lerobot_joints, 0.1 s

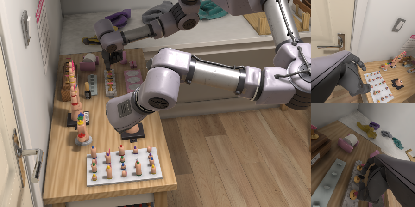R joints -7 29 89 0 -95 114, 320 -546 52, 4 9 -99, -40 -91 -10, 11, tips 15 28 108, 23 65 109, 5 43 74, -11 40 66, -27 38 59. L joints 3 58 114 95 -67 23, 440 312 310, -29 -67 -69, -96 25 16, 24, tips 15 -20 125, 23 -73 125, 5 -43 74, -11 -40 66, -27 -38 59. Torso joints 617. Base. Camera 675 1431 949, -24 -85 -47, -96 29 -5
{"right_j1.pos": -6.8, "right_j2.pos": 28.8, "right_j3.pos": 88.5, "right_j4.pos": 0.3, "right_j5.pos": -94.6, "right_j6.pos": 113.6, "right_grip.pos": 12, "right_thumb_x.pos": 15.0, "right_thumb_y.pos": 28.0, "right_thumb_z.pos": 107.8, "right_index_x.pos": 22.5, "right_index_y.pos": 64.7, "right_index_z.pos": 109.2, "right_middle_x.pos": 5.0, "right_middle_y.pos": 43.5, "right_middle_z.pos": 74.2, "right_ring_x.pos": -11.3, "right_ring_y.pos": 40.0, "right_ring_z.pos": 66.0, "right_little_x.pos": -27.0, "right_little_y.pos": 37.5, "right_little_z.pos": 59.2, "left_j1.pos": 2.6, "left_j2.pos": 58.2, "left_j3.pos": 113.8, "left_j4.pos": 95.3, "left_j5.pos": -67.4, "left_j6.pos": 23.0, "left_grip.pos": 25, "left_thumb_x.pos": 14.8, "left_thumb_y.pos": -19.6, "left_thumb_z.pos": 124.8, "left_index_x.pos": 22.8, "left_index_y.pos": -72.7, "left_index_z.pos": 125.2, "left_middle_x.pos": 5.0, "left_middle_y.pos": -43.4, "left_middle_z.pos": 74.4, "left_ring_x.pos": -11.3, "left_ring_y.pos": -40.4, "left_ring_z.pos": 66.0, "left_little_x.pos": -27.1, "left_little_y.pos": -38.0, "left_little_z.pos": 59.5, "t1.pos": 616.6, "forward.pos": 0.0, "left.pos": 0.0, "turn_left.pos": 0.0}

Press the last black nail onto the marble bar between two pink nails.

{"right_j1.pos": -8.0, "right_j2.pos": 29.4, "right_j3.pos": 89.5, "right_j4.pos": 2.3, "right_j5.pos": -92.6, "right_j6.pos": 112.3, "right_grip.pos": 11, "right_thumb_x.pos": 14.9, "right_thumb_y.pos": 28.0, "right_thumb_z.pos": 107.8, "right_index_x.pos": 22.6, "right_index_y.pos": 63.9, "right_index_z.pos": 109.2, "right_middle_x.pos": 5.0, "right_middle_y.pos": 43.5, "right_middle_z.pos": 74.3, "right_ring_x.pos": -11.3, "right_ring_y.pos": 40.0, "right_ring_z.pos": 66.1, "right_little_x.pos": -27.3, "right_little_y.pos": 37.3, "right_little_z.pos": 58.7, "left_j1.pos": 2.6, "left_j2.pos": 58.2, "left_j3.pos": 113.8, "left_j4.pos": 95.3, "left_j5.pos": -67.4, "left_j6.pos": 23.0, "left_grip.pos": 24, "left_thumb_x.pos": 14.5, "left_thumb_y.pos": -19.4, "left_thumb_z.pos": 124.4, "left_index_x.pos": 22.6, "left_index_y.pos": -72.7, "left_index_z.pos": 125.2, "left_middle_x.pos": 5.0, "left_middle_y.pos": -43.4, "left_middle_z.pos": 73.8, "left_ring_x.pos": -11.3, "left_ring_y.pos": -40.2, "left_ring_z.pos": 65.6, "left_little_x.pos": -26.9, "left_little_y.pos": -38.0, "left_little_z.pos": 59.5, "t1.pos": 616.6, "forward.pos": 0.1, "left.pos": 0.0, "turn_left.pos": 0.0}
